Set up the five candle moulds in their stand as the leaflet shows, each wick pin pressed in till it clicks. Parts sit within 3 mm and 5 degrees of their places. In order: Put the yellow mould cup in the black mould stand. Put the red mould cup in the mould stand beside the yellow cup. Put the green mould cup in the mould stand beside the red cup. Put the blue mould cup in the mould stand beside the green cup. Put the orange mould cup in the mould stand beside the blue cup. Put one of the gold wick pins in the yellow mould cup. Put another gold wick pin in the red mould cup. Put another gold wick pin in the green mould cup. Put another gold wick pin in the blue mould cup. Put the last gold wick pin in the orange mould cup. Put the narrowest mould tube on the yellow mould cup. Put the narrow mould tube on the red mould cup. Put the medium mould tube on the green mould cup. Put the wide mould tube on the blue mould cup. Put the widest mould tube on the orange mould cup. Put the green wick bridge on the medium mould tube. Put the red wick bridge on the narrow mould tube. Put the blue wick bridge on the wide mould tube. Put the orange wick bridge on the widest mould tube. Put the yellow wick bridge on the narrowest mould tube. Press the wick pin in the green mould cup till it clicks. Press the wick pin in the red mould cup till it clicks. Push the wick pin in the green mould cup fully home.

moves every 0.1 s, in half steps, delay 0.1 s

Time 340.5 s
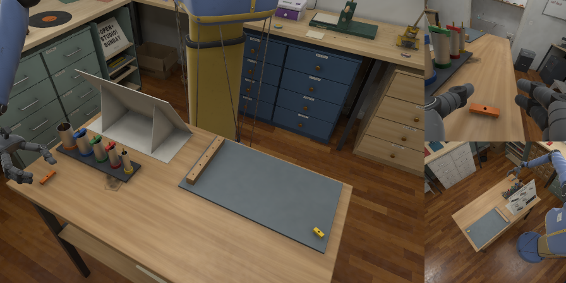C544 R359697420584534459462483409074t500451677i515547678m485547678e344584527

Rt500475504i500528503m500522503
Rt500467501i500532501m500535500
Rt500470497i500530497m500532497
Rt500483497
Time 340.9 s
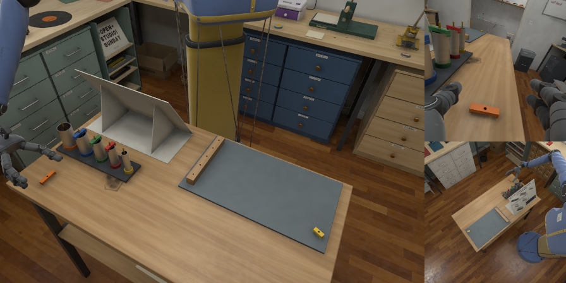C544 R359697420584534459462483409133t500422680i515577681m485576681e344584527

Rt500491498
Rt500495498
hold
R502490502498500502500t500508499i500492500m500491500
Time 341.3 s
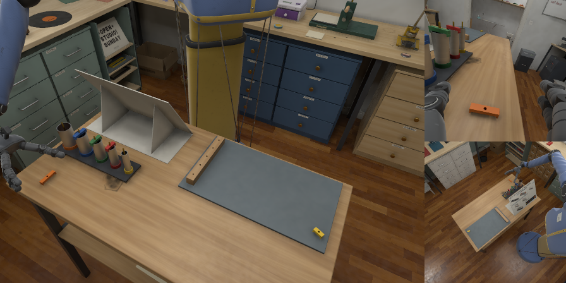C544 R359697420584534459462483409153t500408677i515590678m485590678e344584527

R502482502493502507500t500512500i500488500m500488500
R503478505490502513500t500512500i500488500m500488500
R505480505487502520500t500510500i500489500m500489500
R506484503484500526500t500507500i500489500m500489500
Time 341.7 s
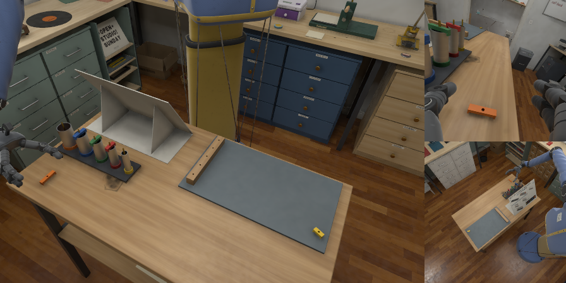C544 R359695420581538456463475411135t500420677i515577678m485577678e342577527

R503484505486498530500t500506500i500489500m500489500
R503486505487496533500t500506500i500489500m500489500
R501486504491492535500t500507500i500489500m500489500
R503486506493490535500t500508500i500489500m500488500
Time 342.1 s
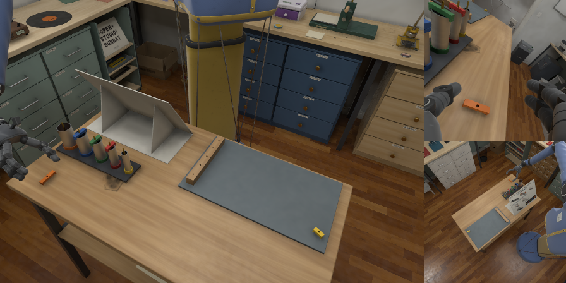C544 R360693420572550452473458414113t500429677i515564678m485564678e339559525

R503486506495488534500t500508500i500489500m500488500
R503486506497486534500t500509500i500489500m500488500
R503486505497484534500t500509500i500488496m500488495
R503488506500484532500t500509500i500488491m500488490
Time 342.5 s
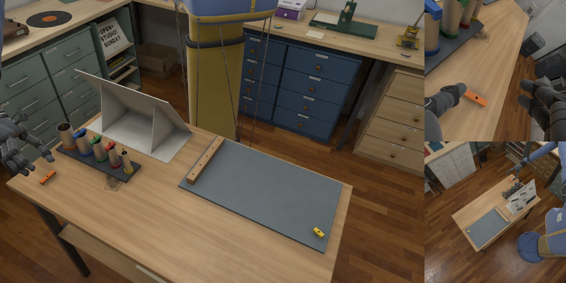C544 R360691421562565456493449414089t500439677i515550678m485550678e338544526

R505492507502482531500t500509499i500488484m500487483
R505494507502480531500t500509500i500489486m500489487e506476489
R505496505502480533500t500511493i500490491m500490492
R505498505502480531500t500512488i500489496m500490497
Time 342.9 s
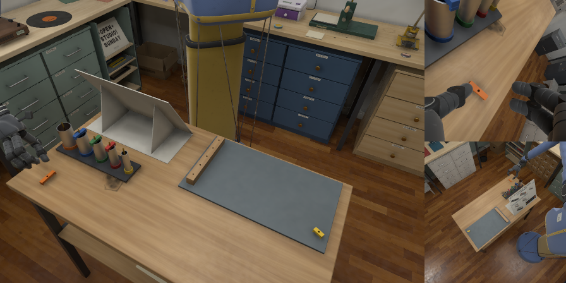C544 R360691422551578464517450415062t500450676i515534662m485533662e339534524

R504498503502478529500t500512484i500491499m500494499
R504500503504476529500t500512488m500494500
R504502503504476527500t500509493i500497500m500497500
R504502503505476525500t500507498
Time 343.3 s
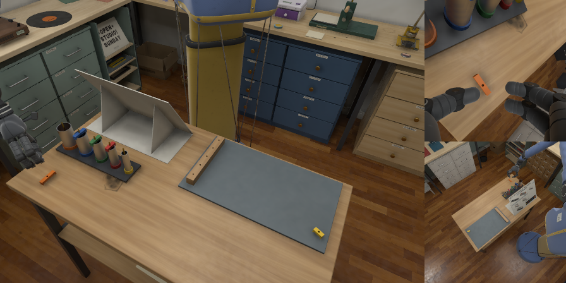C544 R360692422538588473542457420037t500466660i515525660m485525660e340531523

R504500501507476525500t500505500
R504500501507476525500t500505500e496554501
R504502501507474525500t500504499m500499499
R506502501509474523500t500505499i500498499m500498499
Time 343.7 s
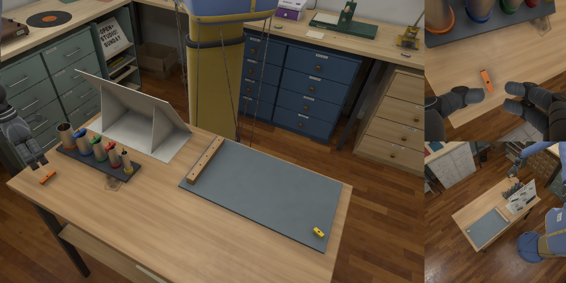C544 R360693422525595482563470429029t500473659i515524660m485524660e340535522

R504504503509474523500t500500499i500499500m500499500
R504504501509474521500t500501499i500498499m500498499
R506504501511472522500t500499501i500501501m500501501
R506508503511472520500t500500501i500501500
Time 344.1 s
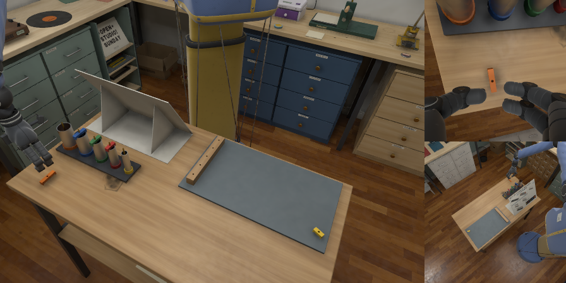C544 R360695422512599492581486443025t500475657i515522660m485522659e340548522

R504508501509476519500
R504516501508482515500
R504530501505490509500
R504530503
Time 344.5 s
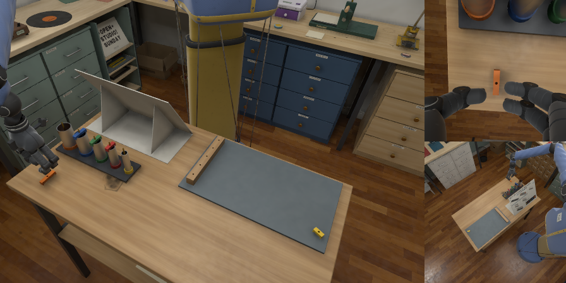C544 R360698422501600500590499457027t500475659i515523660m485524660e342563520

R504514503
hold
hold
hold
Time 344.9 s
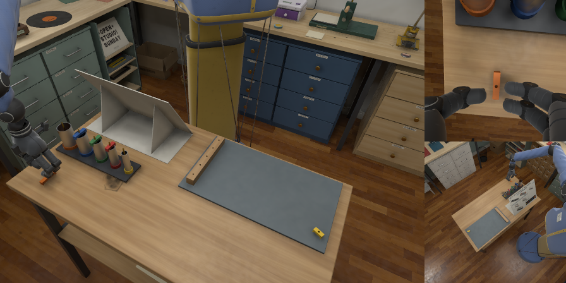C544 R361702422500600500590500457027t500475659i515523660m485524660e343568519

hold
R500498502
hold
hold
hold
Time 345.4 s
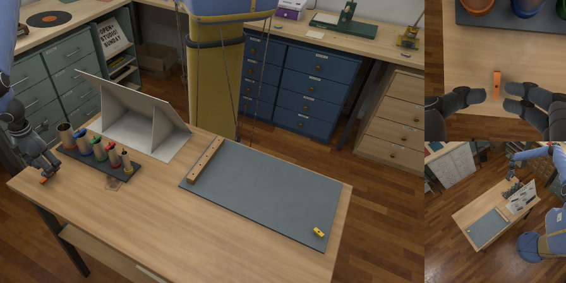C544 R360702422500600500590500457027t500475659i515523660m485524660e343569519

R503512505
R503528505
R503534505
R504530503
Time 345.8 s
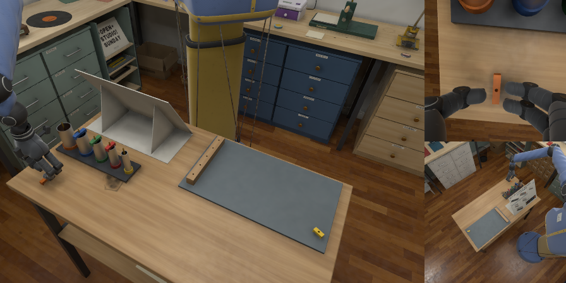C544 R361707423500600500590500457027t500475659i515523660m485524660e344571519

R504524503
R502518502
R500506502
R501500504
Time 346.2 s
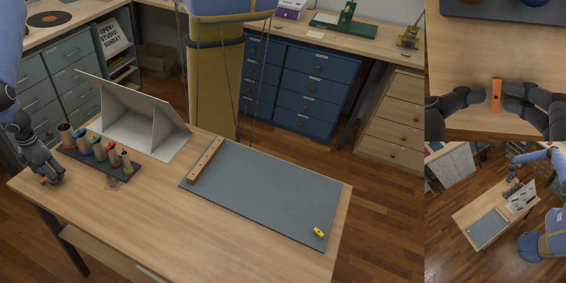C544 R361712423500600500590500457027t500475659i515523660m485524660e345576519

hold
hold
R502496500t500505500i500496500m500495500
R504498501i500495500
Rt500505500m500494499
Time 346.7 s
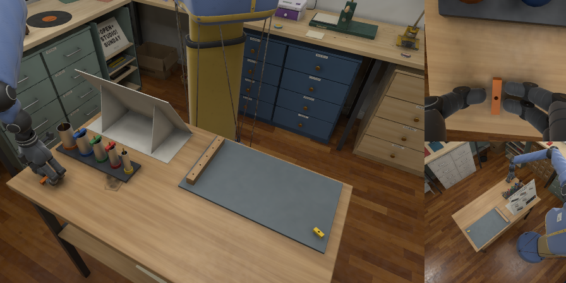C544 R361713423500600500590500457025t500476659i515523660m485523660e345577518

Rt500503500i500495500m500494499
Rt500503500i500495500
R502496502t500503500m500497500
Rt500499500i500501500m500501500
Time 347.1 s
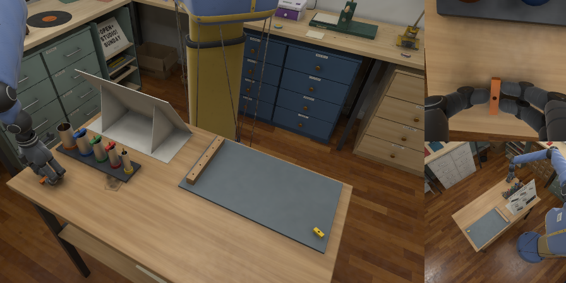C544 R361713422500600500590500457013t500481659i515517660m485516660e345577518

R502492502t500503497i500497498m500497498
R501474504t500508494i500493496m500493496
R499452508t500510494i500491496m500491496
R499432520t500508496i500493497m500493497
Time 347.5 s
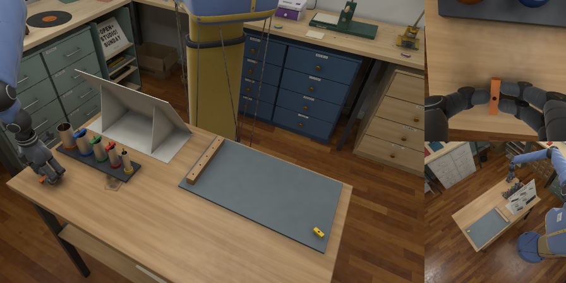C544 R361711423500600500590500457010t500482657i515515659m485515659e345575519

R504420533t500508497i500493497m500492497
R506420545m500493497
R507424553500502498500t500507498i500494498m500494498
R508426560t500506498e495368507
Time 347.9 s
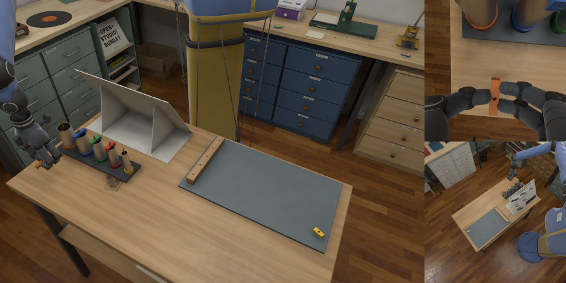C544 R362696429499600500590501457009t500483657i515515659m485514659e340555521

R509426568500502498500t500505498i500495498m500495498e500374516
R508426574t500504498i500496498e505376523
R508430576m500496498e511386522
R507452566t500503499i500497499
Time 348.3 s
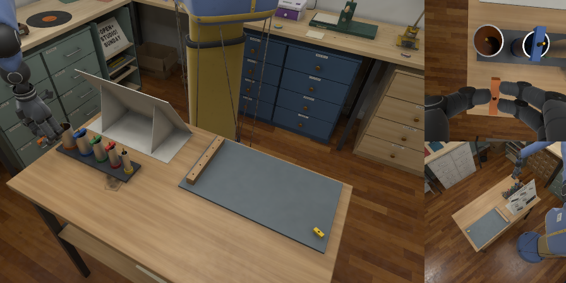C544 R363680443499600500590501455009t500483658i515515660m485514659e340523525

R506488547m500497499
R502508529
hold
Rt500503498
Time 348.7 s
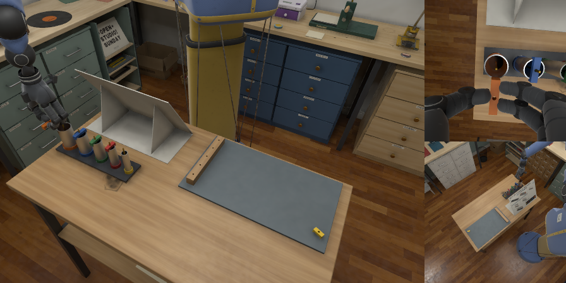C544 R365675454500600500590500455010t500482658i515515660m485514660e342511528

R502496502500502500500i500498499
Rt500502499
R503494505500500500500
Rt500503499
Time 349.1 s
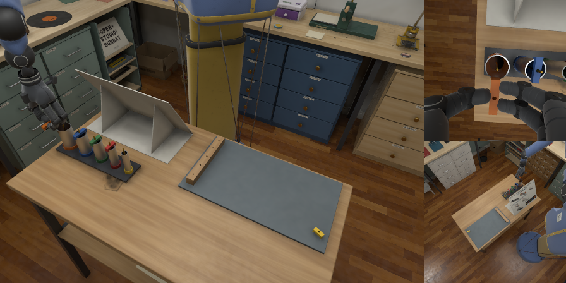C544 R364676454500600500589500455010t500482658i515515660m485514660e342511528

R503498505t500504498i500496498m500496498
R511504520500498500500
R523510538
R527510540500498500500
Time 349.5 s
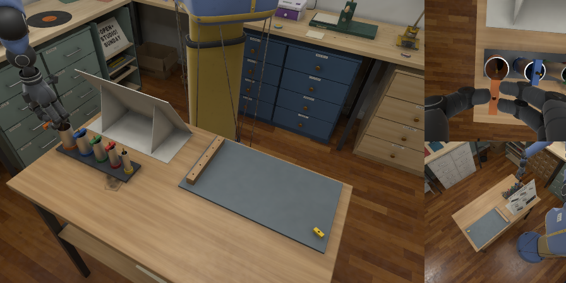C544 R365676455500600500589500455010t500482658i515515660m485514660e342510528

R521508535500498500500
R511508522500498500500
R505508509
hold
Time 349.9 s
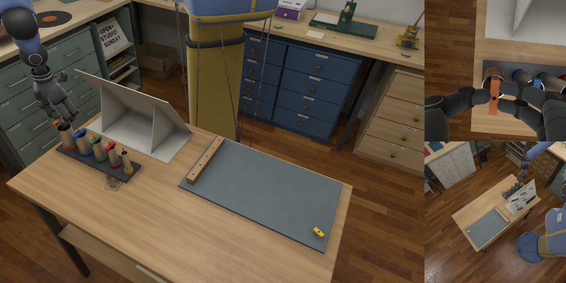C544 R369679462500600500590500457010t500482658i515515660m485514660e342509528

R502500502
hold
hold
R501496504
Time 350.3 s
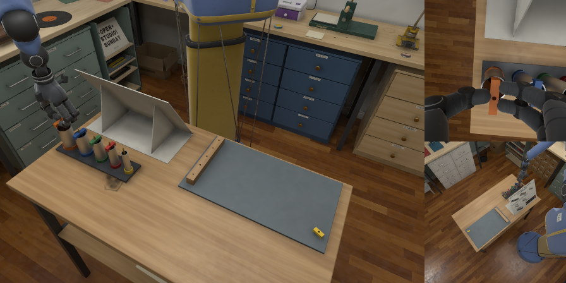C544 R370680462500600501590500457010t500482658i515515660m485514660e342510528

R499498504
R500500502
R502502502
R502504502
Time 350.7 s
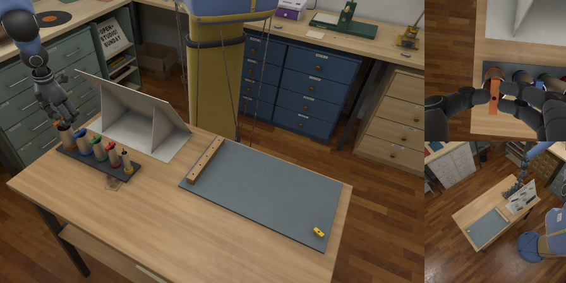C544 R369680462500600500590500457010t500482658i515515660m485514660e342510528

R502504502
R502502502
hold
hold
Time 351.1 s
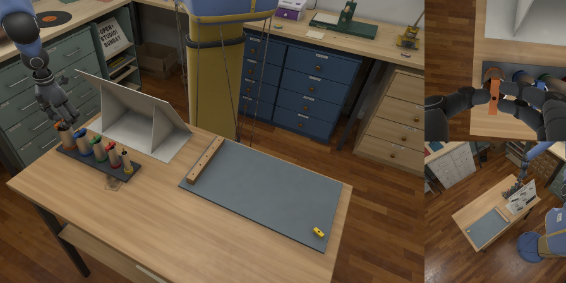C544 R369682462500600501590500457010t500482658i515515660m485514660e342511528

hold
R502508502
R502518502
R502516502
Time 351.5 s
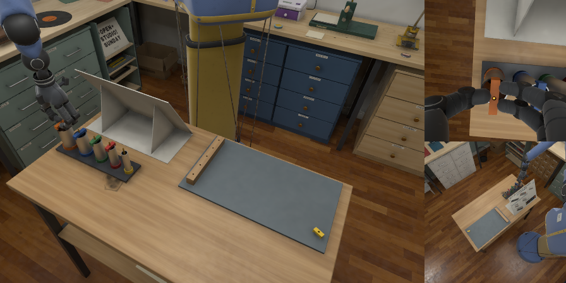C544 R370684462500600501590500457010t500482658i515515660m485514660e342512528

R500510502
hold
hold
Rt500504499i500497499m500496498
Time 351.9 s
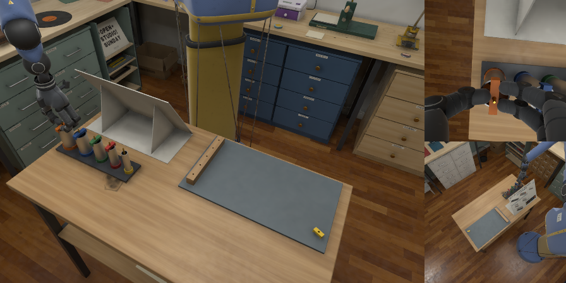C544 R369686462500600501590500457010t500482658i515514659m485514660e341515527

hold
Rt500503499i500498499m500497498
Rt500501500i500499500m500499500
Rt500499500i500501500m500501500
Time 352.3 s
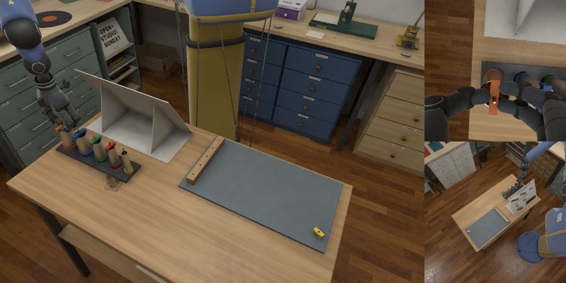C544 R369686462500600501590500457010t500482659i515515660m485514660e341515527

Rt500498499i500502500m500502500
Rt500497499i500504500m500503500
Ri500503500
Rm500502500
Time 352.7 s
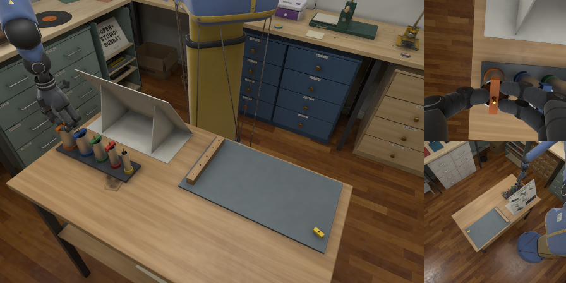C544 R369686462500600501590500457015t500479658i515517659m485516660e341515527

Rt500501500
Rt500501500i500501500
hold
R502496502
hold
R502492502m500502500
R502476502
R504458503i500501500
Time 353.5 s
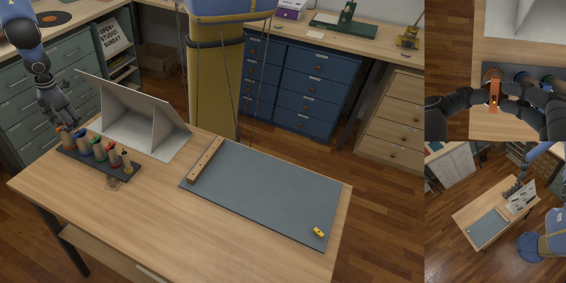C544 R369686462500600501590500457017t500479658i515519660m485518660e341515527

R508436501
R521424495500498500500
R553432481500494500500
R585450467500492500500
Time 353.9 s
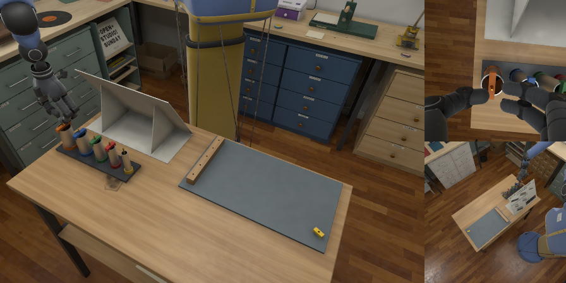C544 R371673461500600500590500457018t500479658i515519660m485519660e343505530

R603474458500490500500
R607496458502490500500
R596506463502490500500
R583508469500490500500
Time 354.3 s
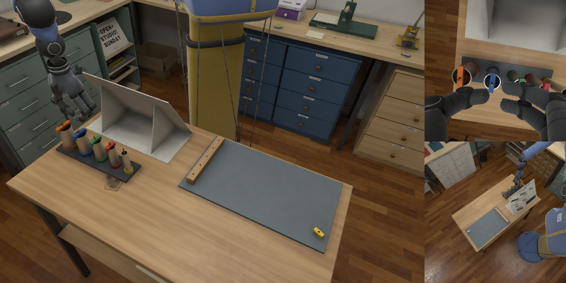C544 R392667453500600500593500464018t500479658i515520660m485519660e341517525

R576508474500490500500
R559506482500492500500
R544504486
R540504487500496502500
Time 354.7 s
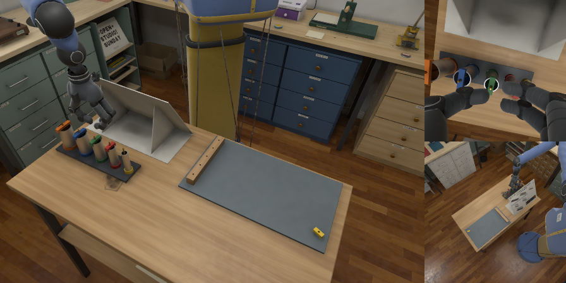C544 R408669446501600500596499471018t500479658i515520660m485519660e340544521

R538504487500494502500e514596486
R538504487500494500500e516584486
R536504487500496500500e517558480
R534504491500496502500e516530474
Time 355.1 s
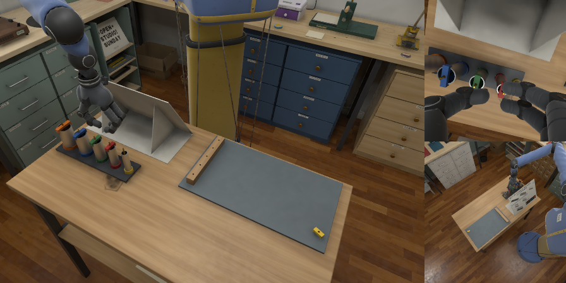C544 R416670443501600500597499475018t500479658i515520660m485519660e343564518

R532500490500496502500e514512472
R529500492500496500500e512502475
R527500492500496500500e509500479
R527500492500496500500e509500479
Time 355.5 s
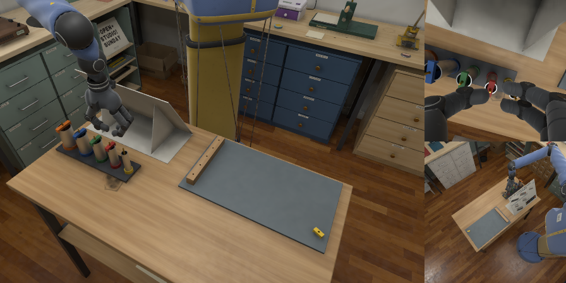C544 R423671440500600500597500478018t500479658i515520660m485519660e346569512

R529502492500496500500e512500475
R529502492500496500500e512498475
R530500490500496500500e513504476
R536500487498494500500e516504472
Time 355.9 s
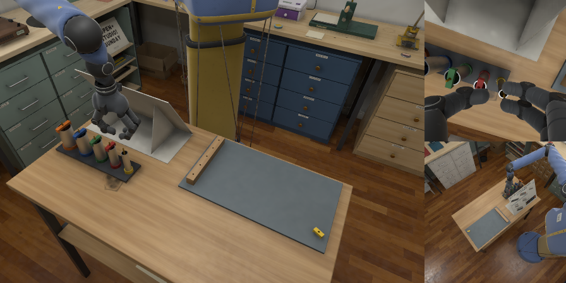C544 R429672438500600500598500481018t500479658i515520660m485519660e349569506

R544504486498492500500e521504465
R549504485500492500500e524506461
R549504485500494500500e526504459
R555504481500492500500e531506454
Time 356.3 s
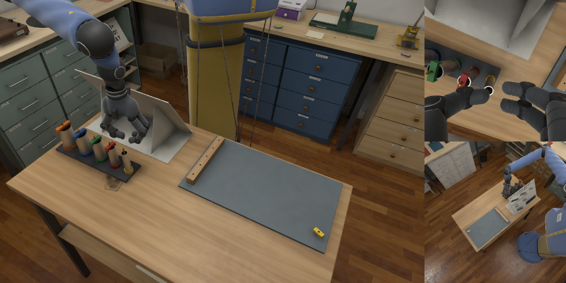C544 R438673434500600500599500486018t500479658i515520660m485519660e354571498

R570506473500488500500e542510441
R585508469500486500500e554512431
R596510463500484500500e563510424
R605512460500482500500e574512419
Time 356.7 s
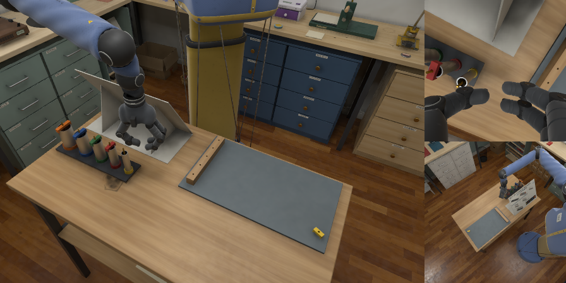C544 R453676428500600500600500494018t500479658i515520660m485519660e364573484

R611512459498480500500e582516421
R611512459498480500500e585518425
R609512459498482500500e589516430
R609512459498482500500e592514434
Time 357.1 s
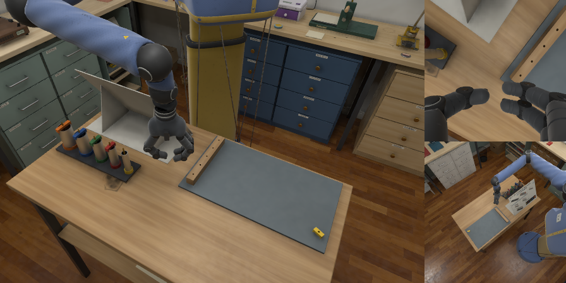C544 R476679418500600501600500509018t500479658i515520660m485519660e383576465

R605510460498482500500e591506438
R602510464498482500500e589488440
R602510462498482500500e596458435
R606510460498482500500e606434432
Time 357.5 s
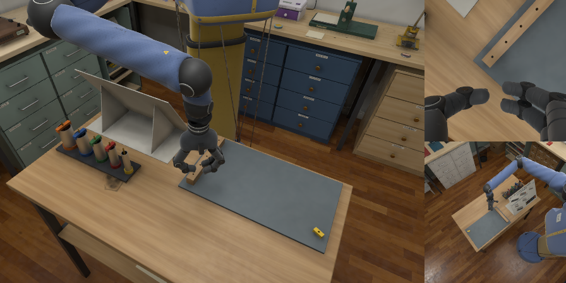C544 R500683408500600501597500523018t500479658i515520660m485519660e404576450

R609510459498482500500e618428436
R609510457498482500500e616452450
R609510457498482498500e612488463
R607512458500484498500e611510473
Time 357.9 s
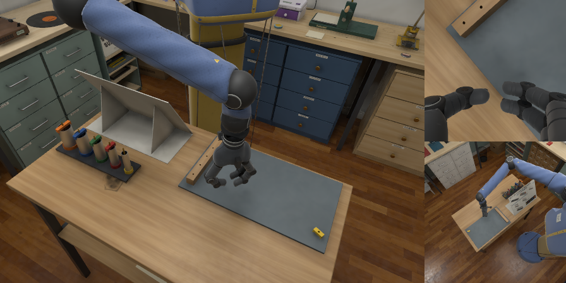C544 R524686398499600500593500537018t500479658i515520660m485519660e431562436

R607512458498484500500e616512478
R609512459498484500500
R611512459498486500500
R611512459498486500500
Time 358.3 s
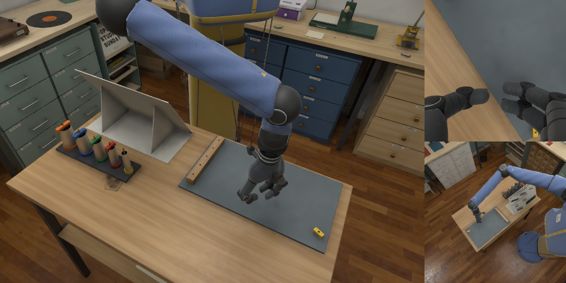C544 R548690388500600501588500548018t500479658i515520660m485519660e457564431

R611512459498486500500
R611512459496488499500
R604512462496490499500
R596512465498492500500
